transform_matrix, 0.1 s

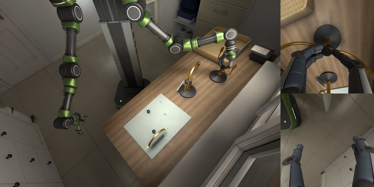R 646 -212 -9, 0 0 -100, 100 0 0, 126, tips 0 -75 146, 12 74 147, -12 74 147. L 167 844 127, -1 0 -100, 91 41 -1, 21, tips 0 21 144, 12 -18 146, -12 -17 145. Base. Camera 948 405 946, -53 -17 -83, -11 98 -13
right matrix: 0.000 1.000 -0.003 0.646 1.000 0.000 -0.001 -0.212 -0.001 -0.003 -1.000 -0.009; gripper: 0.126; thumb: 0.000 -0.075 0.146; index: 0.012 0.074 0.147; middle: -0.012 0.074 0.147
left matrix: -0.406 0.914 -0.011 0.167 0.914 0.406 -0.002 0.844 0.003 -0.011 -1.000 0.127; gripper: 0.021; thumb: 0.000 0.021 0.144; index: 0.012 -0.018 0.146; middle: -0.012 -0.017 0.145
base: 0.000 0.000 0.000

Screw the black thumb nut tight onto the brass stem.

right matrix: 0.000 1.000 -0.004 0.646 1.000 0.000 0.000 -0.212 0.000 -0.004 -1.000 -0.009
left matrix: 0.166 0.986 -0.001 0.167 0.986 -0.166 -0.004 0.843 -0.004 -0.001 -1.000 0.128; gripper: 0.006; thumb: 0.000 0.008 0.140; index: 0.012 -0.010 0.143; middle: -0.012 -0.010 0.143
